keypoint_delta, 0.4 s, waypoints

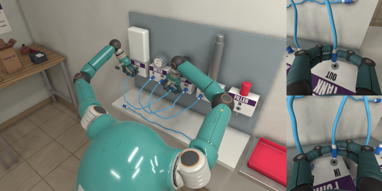R 127 712 973, -10 95 30, -80 -25 54, 9, tips 0 -14 129, 12 10 130, -12 13 131. L -106 711 1157, 39 92 -8, -69 35 64, 9, tips 0 15 129, 12 -10 130, -12 -13 130. Base. Camera 902, -3 60 80, 100 5 0

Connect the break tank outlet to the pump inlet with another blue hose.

R512500514494498507509502498t500516490i500487492m500485491 L513504515508496499496503512t500484489i500513492m500514492 B500500500
